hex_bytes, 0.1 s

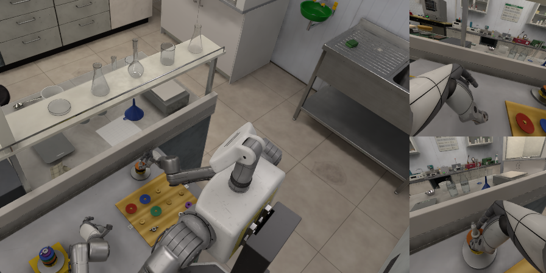R -145 1452 1080, -67 74 -6, -8 1 100, 15, tips 15 28 134, 16 74 136, 7 46 78, -11 44 71. L -283 1425 721, 26 70 66, 93 0 -36, 45, tips 12 -9 134, 16 -93 136, 7 -47 81, -11 -43 72. Camera 1523, 10 74 67, 99 -13 0

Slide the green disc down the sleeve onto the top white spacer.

8037FC7C5800800800D888008008008008008007F480C80F800800800800800800800800800925800800800800800800800800800800800800
